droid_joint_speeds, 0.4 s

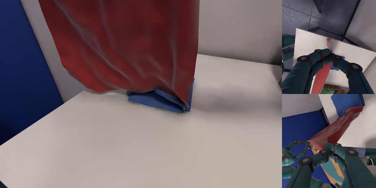R joints 128 61 -100 120 137 -30 174, 354 56 275, 1 71 -71, -34 -66 -66, 0, tips 0 3 142, 12 0 146, -12 3 148. L joints 71 92 -35 123 109 -99 -111, 356 305 242, 10 -5 -99, 96 25 8, 0, tips 0 6 146, 12 -5 146, -12 -4 147. Torso joints 481. Base. Head 26 35. Camera 187 38 192, 73 36 -58, 44 -90 0

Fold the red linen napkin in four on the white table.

[-0.02, -0.05, -0.04, -0.08, 0.08, 0.00, -0.10, 1.00, 0.000, 0.000, 0.000, 0.000, 0.000, 0.000, 0.000, 0.000, 0.000, -0.03, -0.03, -0.03, -0.06, -0.05, 0.00, -0.05, 1.00, 0.000, 0.000, 0.000, 0.000, 0.000, 0.000, 0.000, 0.000, 0.000, 0.004, 0.000, 0.000, 0.000, 0.00, 0.00]
